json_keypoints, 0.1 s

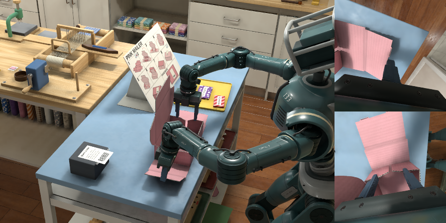R 513 -98 84, 0 1 -100, -100 3 0, 69. L 509 285 62, 12 10 -99, 1 99 10, 0. Base. Camera 195 1510 1199, 20 -81 -56, -97 -26 3
{"right": {"points": [513.3, -98.6, 204.3, 557.2, -98.7, 84.1, 468.7, -96.4, 84.4]}, "left": {"points": [494.8, 273.2, 180.2, 509.4, 295.1, 62.6, 509.2, 275.2, 60.6]}, "base": [0.0, 0.0, 0.000]}

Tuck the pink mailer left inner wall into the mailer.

{"right": {"points": [513.2, -98.3, 196.3, 556.4, -98.5, 75.9, 467.7, -96.3, 76.7]}, "left": {"points": [495.3, 250.3, 202.1, 509.4, 277.0, 85.5, 509.2, 256.8, 82.7]}}
